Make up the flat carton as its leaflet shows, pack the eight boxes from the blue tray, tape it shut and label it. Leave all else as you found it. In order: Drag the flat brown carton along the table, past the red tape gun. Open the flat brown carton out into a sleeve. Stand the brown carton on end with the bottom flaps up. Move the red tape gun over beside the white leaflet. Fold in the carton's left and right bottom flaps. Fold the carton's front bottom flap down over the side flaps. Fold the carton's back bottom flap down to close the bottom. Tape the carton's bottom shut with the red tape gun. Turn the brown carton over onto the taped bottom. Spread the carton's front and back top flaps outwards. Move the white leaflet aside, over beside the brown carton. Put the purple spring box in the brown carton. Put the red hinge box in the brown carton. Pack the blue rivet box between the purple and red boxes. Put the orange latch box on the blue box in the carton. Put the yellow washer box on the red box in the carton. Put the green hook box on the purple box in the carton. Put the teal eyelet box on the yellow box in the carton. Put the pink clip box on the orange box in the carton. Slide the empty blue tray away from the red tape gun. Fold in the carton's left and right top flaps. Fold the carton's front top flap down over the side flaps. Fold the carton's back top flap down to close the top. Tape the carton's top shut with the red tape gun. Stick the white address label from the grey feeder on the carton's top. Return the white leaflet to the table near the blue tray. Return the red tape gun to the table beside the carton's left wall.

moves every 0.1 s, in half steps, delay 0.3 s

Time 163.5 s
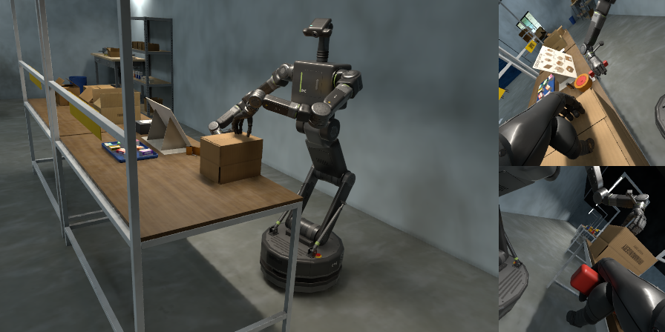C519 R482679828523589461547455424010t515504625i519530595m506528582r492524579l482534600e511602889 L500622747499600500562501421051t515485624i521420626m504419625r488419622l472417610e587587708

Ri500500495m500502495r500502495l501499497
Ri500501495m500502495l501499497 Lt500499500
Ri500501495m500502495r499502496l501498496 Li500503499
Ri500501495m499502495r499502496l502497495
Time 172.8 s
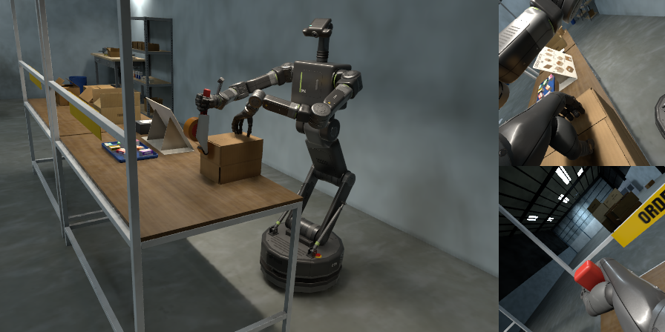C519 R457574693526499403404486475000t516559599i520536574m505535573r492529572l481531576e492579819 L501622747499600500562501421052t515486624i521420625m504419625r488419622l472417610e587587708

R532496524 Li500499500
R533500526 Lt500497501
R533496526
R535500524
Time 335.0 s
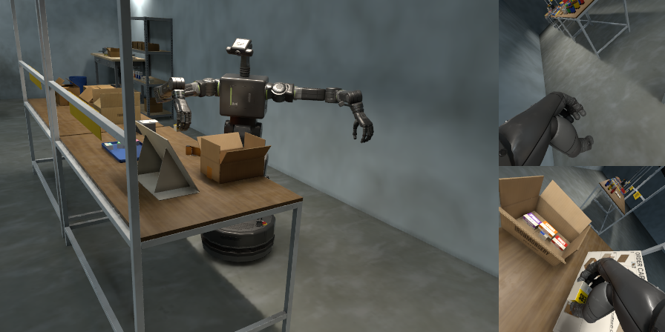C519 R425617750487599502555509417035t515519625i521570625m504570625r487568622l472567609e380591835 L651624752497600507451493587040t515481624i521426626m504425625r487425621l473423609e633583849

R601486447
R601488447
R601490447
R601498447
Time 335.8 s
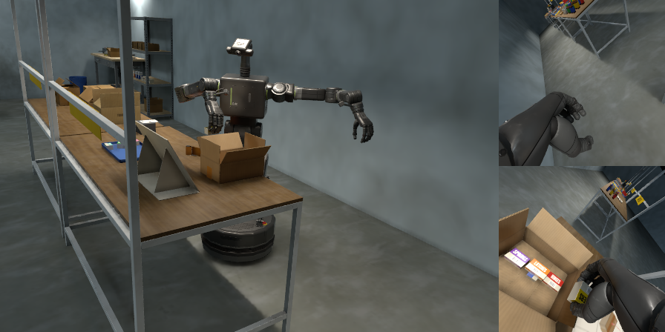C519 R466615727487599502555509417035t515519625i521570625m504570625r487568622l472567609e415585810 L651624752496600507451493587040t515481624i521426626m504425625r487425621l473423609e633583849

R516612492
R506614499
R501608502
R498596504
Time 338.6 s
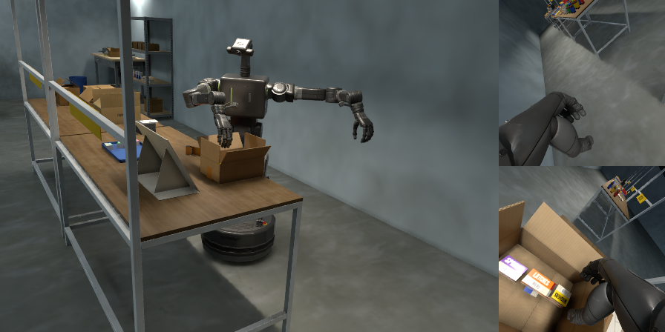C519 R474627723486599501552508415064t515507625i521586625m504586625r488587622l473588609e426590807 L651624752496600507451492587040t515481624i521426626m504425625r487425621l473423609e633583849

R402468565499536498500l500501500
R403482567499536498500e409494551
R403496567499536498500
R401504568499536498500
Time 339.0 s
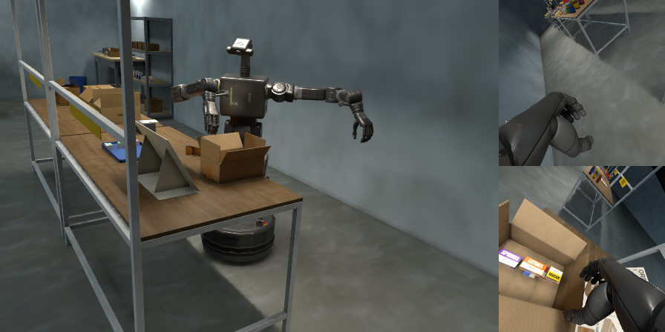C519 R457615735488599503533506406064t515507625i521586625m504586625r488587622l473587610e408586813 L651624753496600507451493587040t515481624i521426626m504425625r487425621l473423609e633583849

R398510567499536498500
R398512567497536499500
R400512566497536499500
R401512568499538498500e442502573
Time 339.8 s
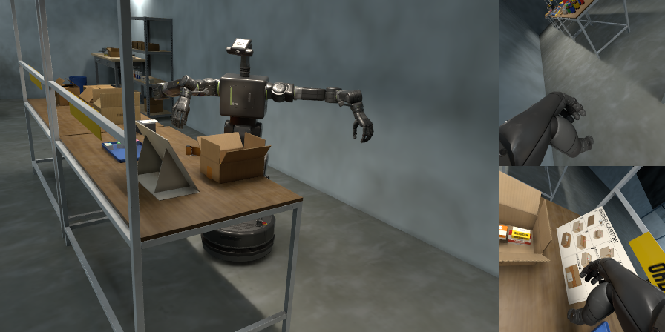C519 R418617761492600504482503402064t515507625i521586625m504586625r488587622l473589609e377588840 L651624753496600507451493587040t515481624i521426626m504425625r487425621l473423609e633583849

R396522557497536499500
R392524550499536498500
R392524550499534498500
R394522553497534499500
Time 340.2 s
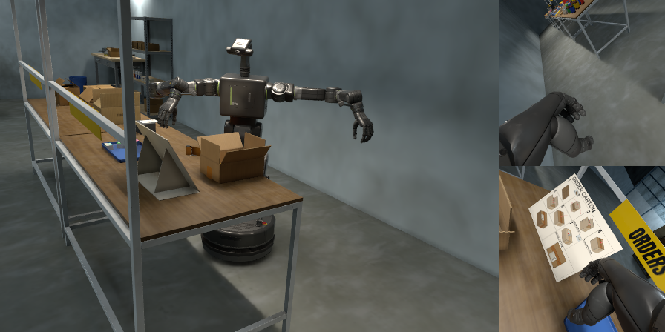C519 R398621774493600504458501409064t515507625i521586625m504586625r488587622l473589609e368589856 L651624753496600507451493587040t515481624i521426626m504425625r487425621l473423609e633583849

R397522559497536499500
R402522563497536499500
R405524570497536499500
R407524574497534499500
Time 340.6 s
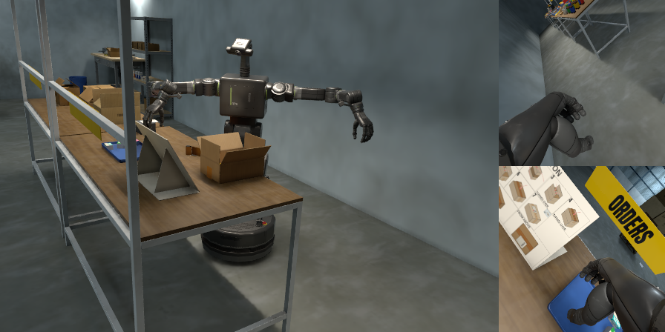C519 R377626784496600504438500422064t515507625i521586625m504586625r488587622l473589609e363590872 L651624753496600507451493587040t515481624i521426626m504425625r487425621l473423609e633583849

R412524578499534498500
R415522579499536498500
R412524575497536499500
R407524569497536499500
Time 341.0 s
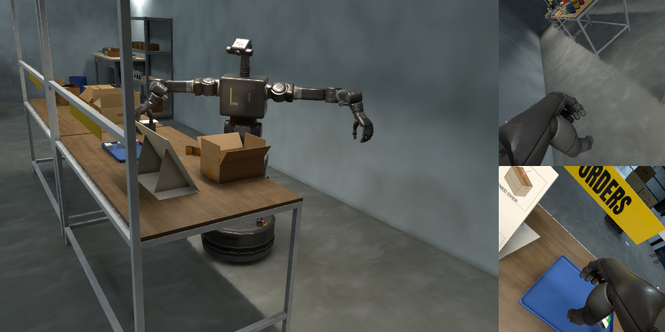C519 R358631798497600503421500439064t515507625i521586625m504586625r488587622l473589609e361588887 L651624753496600506451493587040t515481624i521426626m504425625r487425621l473423609e633583849

R404524566499536498500
R402524565499536498500
R402526563497536499500
R409532558498534501500
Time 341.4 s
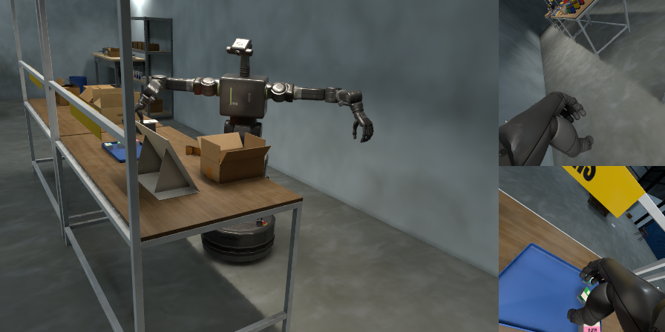C519 R341636813499600502408500461064t515507625i521586625m504586625r488587622l473589609e362584900 L651624753496600506451493587040t515481624i521426626m504425625r487425621l473423609e633583849

R435560543498524501500
R464582525500512500500
R485566509500504500500
hold
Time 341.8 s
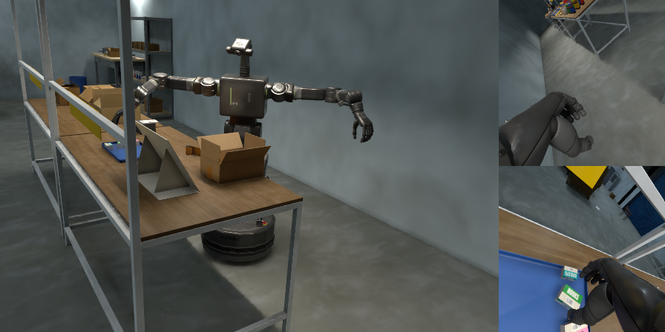C519 R322642825500600500401500484064t515507625i521586625m504586625r488587622l473589609e363582906 L651624753496600506451493587040t515481624i521426626m504425625r487425621l473423609e633583849

hold
hold
hold
hold
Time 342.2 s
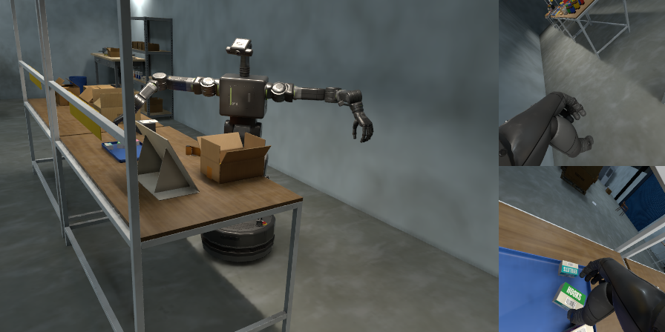C519 R319653828500600500401500487064t515507625i521586625m504586625r488587622l473589609e363583905 L651624753497600506451493587040t515481624i521426626m504425625r487425621l473423609e633583849

hold
R501500497
hold
R501500497
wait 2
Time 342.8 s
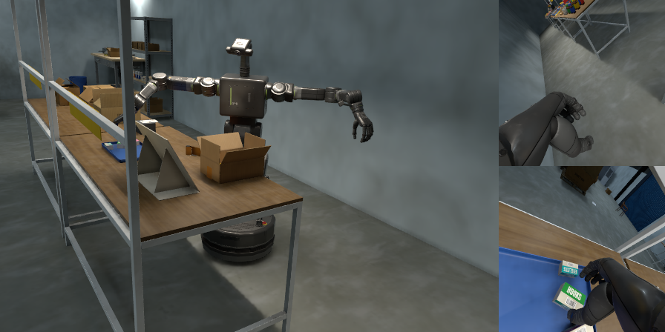C519 R319653827500600500401500487064t515507625i521586625m504586625r488587622l473589609e363583905 L651624753497600506451493587040t515481624i521426626m504425625r487425621l473423609e633583849

hold
R497526499500502500500
R497554499500504500500
R500570500
R500564500
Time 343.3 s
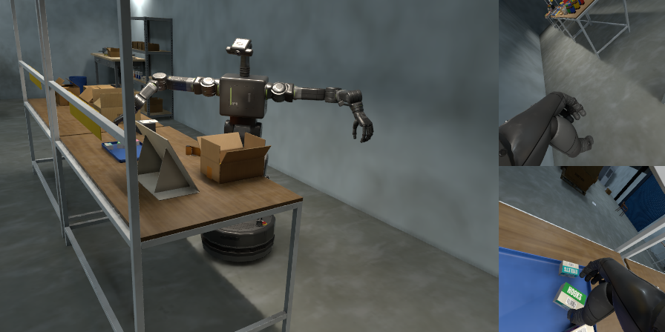C519 R319653827500600500401500487064t515507625i521586625m504586625r488587622l473589609e363583904 L651624753496600506451493587040t515481624i521426626m504425625r487425621l473423609e633583849

R500540500
hold
hold
hold
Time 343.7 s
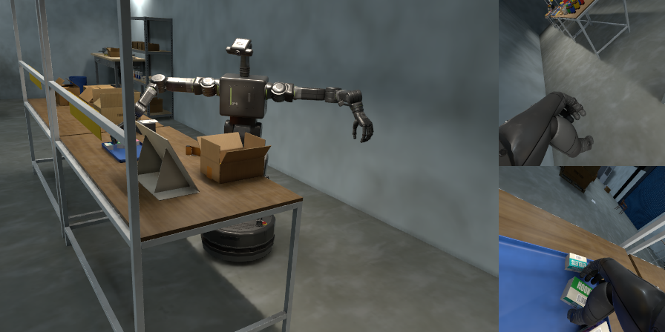C519 R319666827500600500401500489064t515507625i521586625m504586625r488587622l473589609e362585901 L651624753497600506451493587040t515481624i521426626m504425625r487425621l473423609e633583849

hold
R499500498i500497500m500497500r500498500l500499500
Rt500503500i500495500m500495500r500496500l500497500
Ri500495500m500495500r500496500l500497500
Ri500495500m500495500r500495500l499496500
Rt500503500i500495500m500495500r500495500l499496500
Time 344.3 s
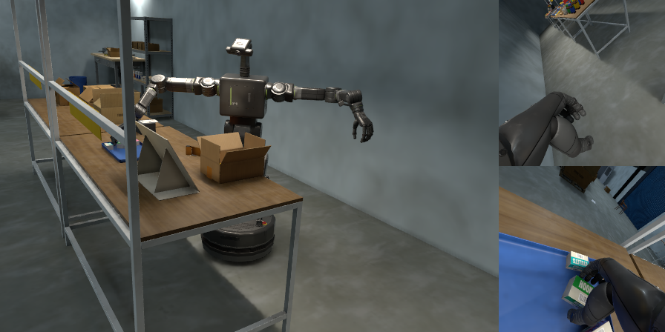C519 R319667827500600500401500489063t515507625i521586625m504586626r488586622l473588609e362586900 L651624753496600506451493587040t515481624i521426626m504425625r487425621l473423609e633583849

Rt500503500i500495500m500495500r500495500l500496500
Rt500503500i500495500m500495500r500495500l500496500
Rt500504500i500495500m500495500r500494500l500496500
Rt500504500i500495500m500494500r500494500l500496500
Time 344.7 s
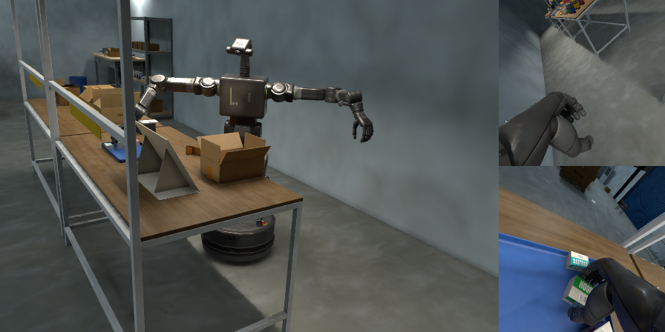C519 R319667827500600500401500489054t515510625i521579625m504579626r488580622l472583610e362586900 L651624753496600506451493587040t515481624i521426626m504425625r487425621l473423609e633583849

Rt500504500i500495500m500494500r500494500l500496500
Rt500500499i500495500m500499500r500494500l500496500
Rt500503499i500499499m500499499r500494500l500494500
Rt500509499i500498499m500498499r500498499l500492500
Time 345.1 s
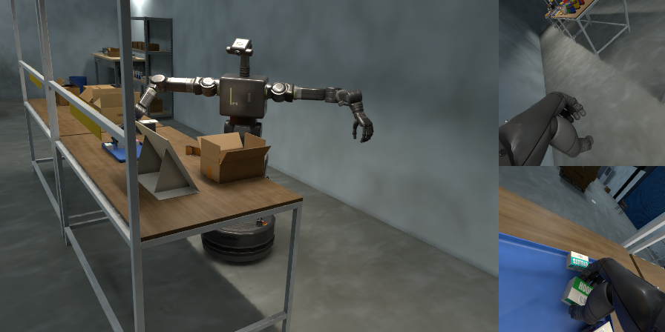C519 R319667827500600500401500489044t515514625i521573625m504573626r488574622l473578609e362586900 L651624753497600506451493587040t515481624i521426626m504425625r487425621l473423609e633583849

Rt500515498i500496499m500497499r500498499
Rt500516498i500495499m500497499
Ri500493499m500496499r500498499
Rt499514498m500495499
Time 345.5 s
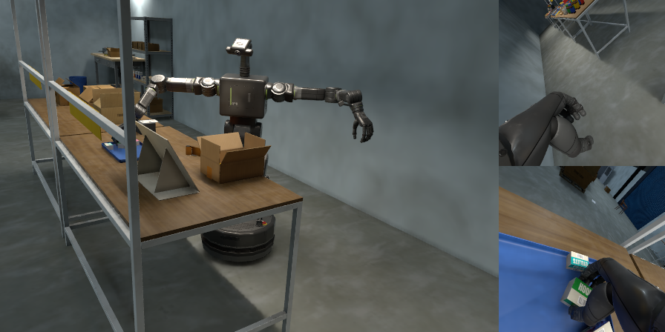C519 R319667827500600500401500489042t516514624i521571625m504571625r487569622l473571610e362586900 L651624753497600506451493587040t515481624i521426626m504425625r487425621l473423609e633583849

hold
Rr501499500
hold
R500478500
R502440499
R521418489500494500500
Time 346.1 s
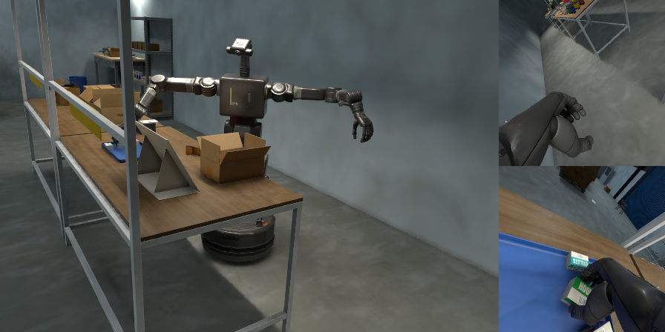C519 R319667827500600500401500489040t516515624i521571625m504570625r488570622l473568610e362586900 L651624753497600506451493587040t515481624i521426626m504425625r487425621l473423609e633583849

R554424476500482500500
R583444463500474500500
R598458456500470500500
R598466446502468499500
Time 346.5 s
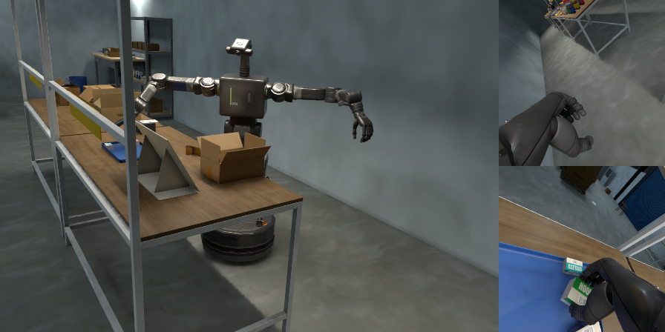C519 R322656826500600500401500487040t516515624i521571625m504570625r488570622l473568610e363584903 L651624753497600506451493587040t515481624i521426626m504425625r487425621l473423609e633583849

R587468439502466499500
R576468429500468500500
R571468421499468498500
R571468416499468498500
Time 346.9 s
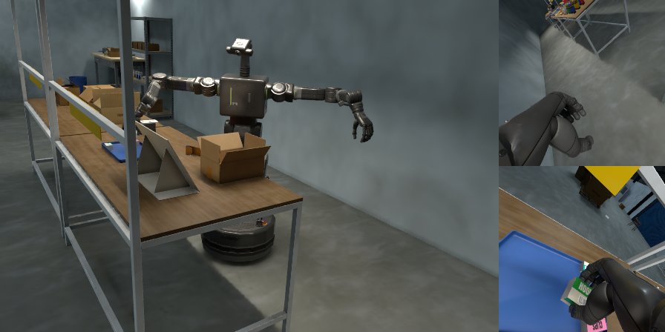C519 R340647817500600500406500466040t516515624i521571625m504570625r488570622l473568610e363583904 L651624753497600506451493587040t515481624i521426626m504425625r487425621l473423609e633583849

R573468417500468500500t498514498
R580468420500468500500
R585470424500470500500e501516426
R590470428500470500500e504512427
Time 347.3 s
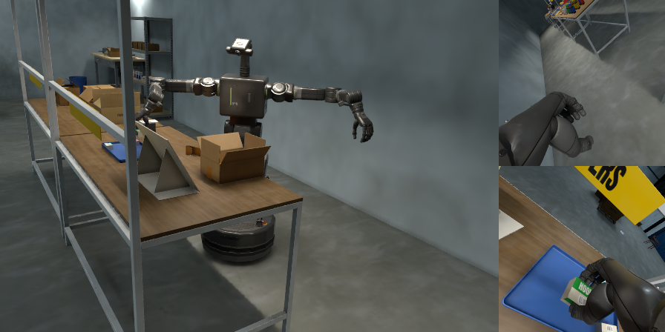C519 R355641801500600500416500446040t516515624i521571625m504570625r488570622l473568610e362587895 L651624753497600506451493587040t515481624i521426626m504425625r487425621l473423609e633583849

R591470434500470500500
R596472438499470498500
R599472444499472498500
R601472450500472500500
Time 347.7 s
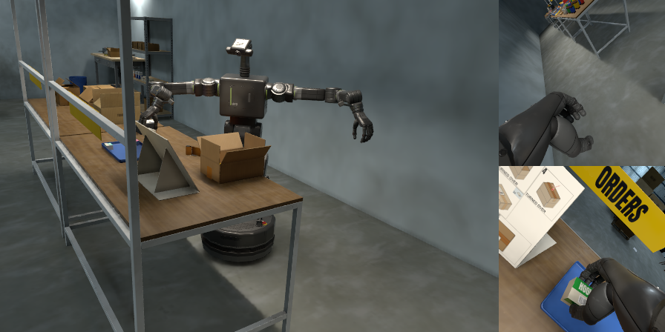C519 R373635786499600500429500429040t515515624i521571625m504570625r488570622l473568610e362591880 L651624753497600507451493587040t515481624i521426626m504425625r487425621l473423609e633583849

R604470455500472500500
R604472459500472500500
R607470464499472498500e530498427
R609470471499472498500e532494431
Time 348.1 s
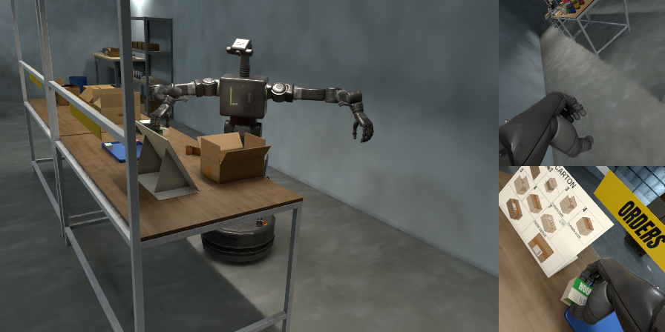C519 R393629775499600500445500416040t515515624i521571625m504570625r488570622l473568610e365594865 L651624753497600507451493587040t515481624i521426626m504425625r487425621l473423609e633583849

R610470477500470500500e537492430
R612472483500470500500m500495498l501499499e539492434
R610472488500470500500
R610472496499470498500
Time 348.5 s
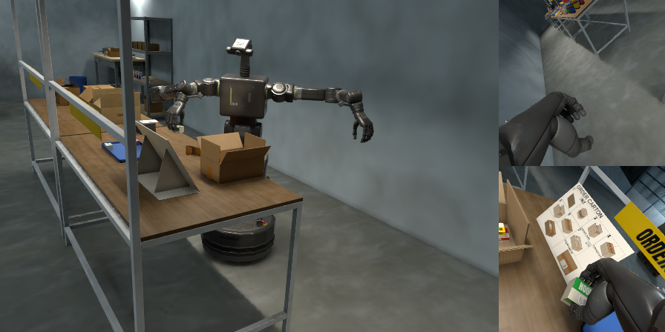C519 R415624768500600500462500407040t515515624i521570625m504570625r488570622l473568610e371594850 L651624753497600507451493587040t515481624i521426626m504425625r487425621l473423609e633583849

R610474500501468497500
R611476504502466499500
R606478505500466500500
R606482496499466498500e555486448
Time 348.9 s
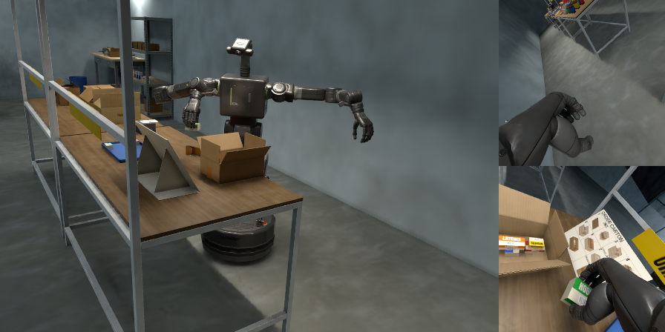C519 R438619765500600500483500401040t515515624i521570625m504570625r488570622l473568609e379593837 L651624752496600507451493587040t515481624i521426626m504425625r487425621l473423609e633583849

R605484475499468498500r499498499l500501500
R604492459500468500500
R604506455500466500500
R602522456499466498500
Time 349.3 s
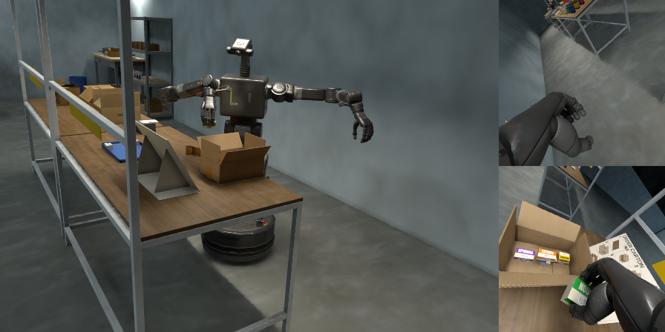C519 R460615765500600500507500400040t515515624i521570625m504570625r488570622l473568609e389591826 L651624753496600507451493587040t515481624i521426626m504425625r487425621l473423609e633583849

R599536458499468498500
R597544459499470498500
R595550460497470499500t500514498r501499500l499500501e581518471
R591556460497472499500e580518477
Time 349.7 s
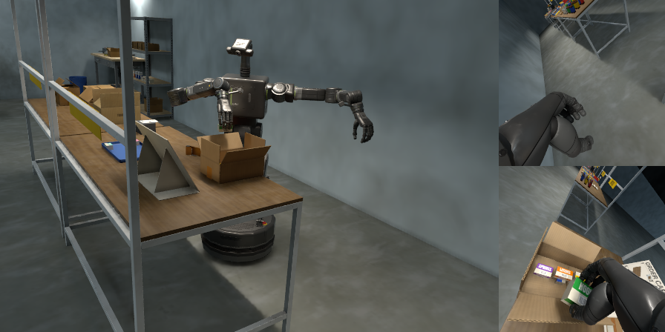C519 R481617755500600501529501404040t515515624i521570625m504570625r487570621l473569609e404591816 L651624752496600507451493587040t515481624i521426626m504425625r487425621l473423609e633583849

R583564463499474498500
R565582472499478498500
R539600483l500498499
R513606494497496499500
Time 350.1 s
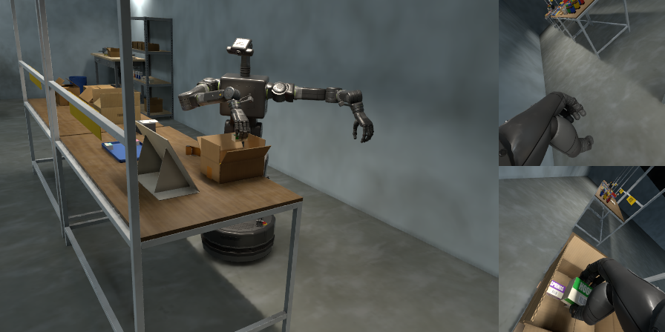C519 R500628747499600500548501412040t515515624i521570625m504570625r488571622l473569610e420595810 L651624752497600506451493587040t515481624i521426626m504425625r487425621l473423609e633583849

R500600500499498498500
R497578502
R497554502l501500500e505522504
R499530503
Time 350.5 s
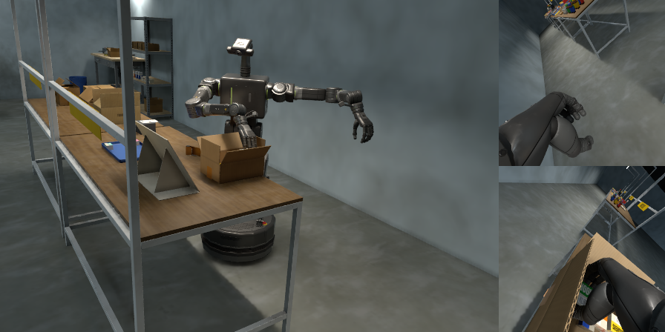C519 R508647744500600500555500417040t515515624i521570625m504570625r488571622l472568609e429604809 L651624752496600507451492587040t515481624i521426626m504425625r487425621l473423609e633583849

hold
hold
R497500502
hold
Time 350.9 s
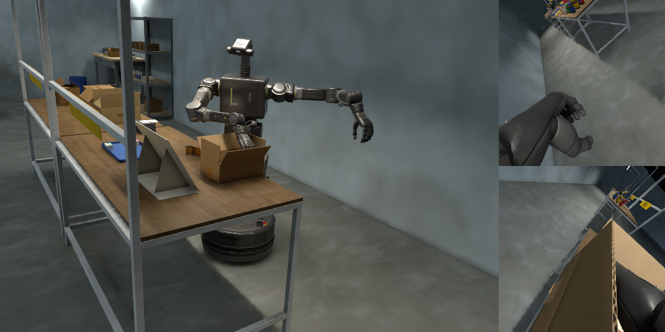C519 R508657744500600500555500417040t515515624i521570625m504570625r488571622l473569609e430610811 L651624752496600507451492587040t515481624i521426626m504425625r487425621l473423609e633583849

Rt500511499i500495499m500496499l500501500
Rt500504500i500498500m500499500r500499500l500501500
Rt500499500i500501500m500501500r500501500
R497498502t500499500i500502500r500502500l500501500
R497496502t500498500i500502500m500502500r500503500l500502500
R499492503t500498500i500502500m500503500r500503500l500503500
R499486503t500495500i500507500m500508500r500507500l500507500
R499458503t500493500i500512500m500512500r500512500l500515501
R497426502t500496500i500510500
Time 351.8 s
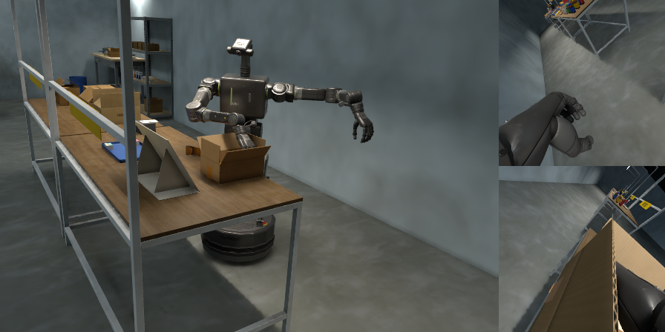C519 R508657744500600500555500417045t515513624i521573625m504573625r488573622l473571609e430610811 L651624752496600507451493587040t515481624i521426626m504425625r487425621l473423609e633583849

R490400504500502500500t500499500
R480394510501506502500t500501500l500503499
R451406519501512502500
R424424528501516502500t500501500l499501500e435462509
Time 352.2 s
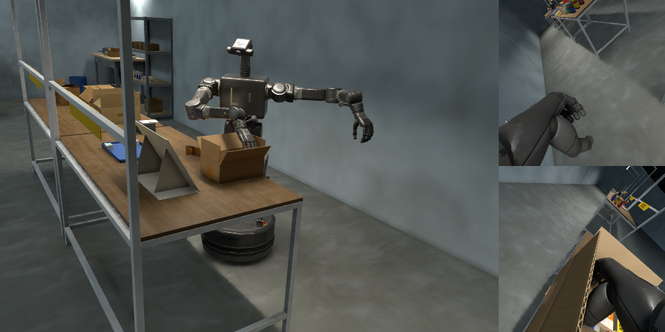C519 R507648744500600500555500417062t515507624i521584625m504584625r488585622l473586610e429607810 L651624752496600507451493587040t515481624i521426626m504425625r487425621l473423609e633583849

R403440534501520502500e420468519
R403446537501522502500
R403450537501522502500
R400454536501522502500
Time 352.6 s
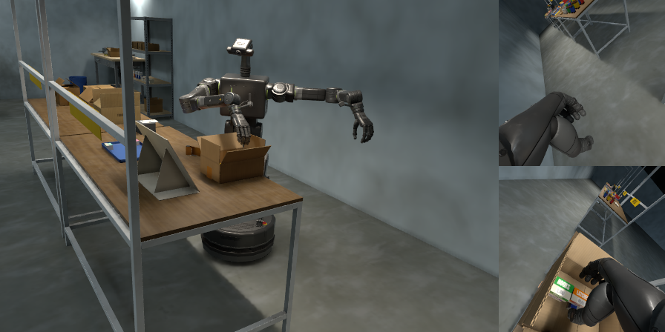C519 R497631748499600500548501412061t515508624i521585625m504585625r488585622l473588609e421599810 L651624752496600507451492587040t515481624i521426626m504425625r487425621l473423609e633583849

R397464538501524502500
R392476538501524502500
R390492539501524502500e426492551
R389504541501524502500
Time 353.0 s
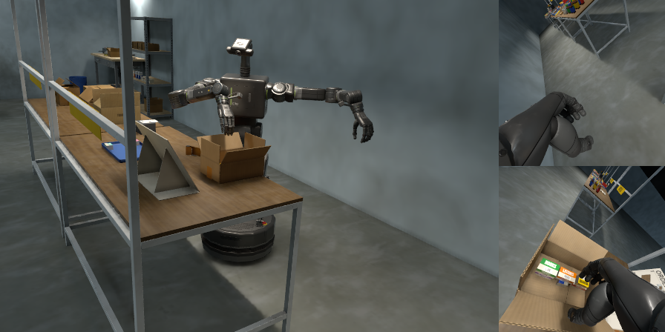C519 R477621755498600501534501406061t515509624i521585625m504585625r488585622l472587610e405594816 L651624752496600507451492587040t515481624i521426626m504425625r487425621l473423609e633583849

R391510537501524502500
R391514532501526502500
R390514523502526503500
R389514514502524503500
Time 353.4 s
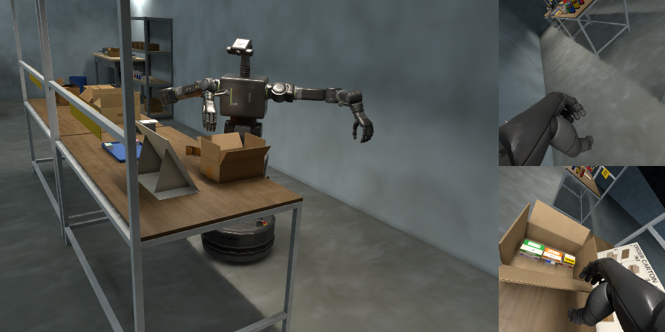C519 R455620762498600501517501401061t515509624i521585625m504585625r488585622l472587610e389593826 L651624753496600507451492587040t515481624i521426626m504425625r487425621l473423609e633583849

R387514511501524502500e454498563
R386514514501524502500e457496564
R386516521501524502500e459496567
R388516524499522503500
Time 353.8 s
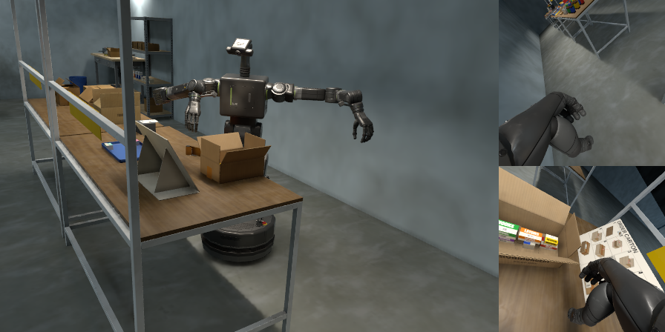C519 R433623766496600502500502400061t515509624i521585625m504585625r488585622l472587610e378595839 L651624753496600506451493587040t515481624i521426626m504425625r487425621l473423609e633583849

R390514531499522503500
R390512535501522502500
R390514539501524502500
R395514544501524502500
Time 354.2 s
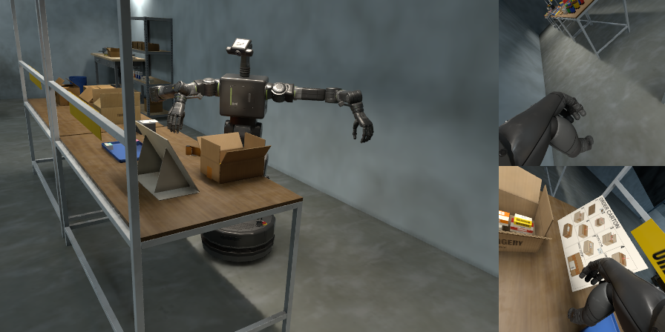C519 R411626770496600503484502401061t515509624i521585625m504585625r488585622l472587610e370594853 L651624753496600507451493587040t515481624i521426626m504425625r487425621l473423609e633583849

R397516550499524503500
R399514553499524503500
R400516559501524502500
R402516563501524502500
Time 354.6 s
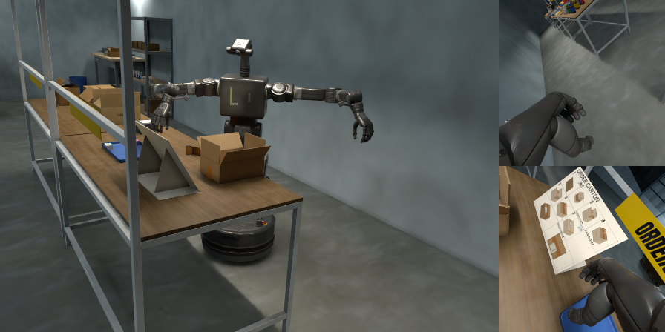C519 R389629778495600504468502405061t515509624i521585625m504585625r488585622l472587610e364593867 L651624753496600506451493587040t515481624i521426626m504425625r487425621l473423609e633583849

R406516561501524502500
R405514556499524503500
R402516547501524502500
R396516541501524502500
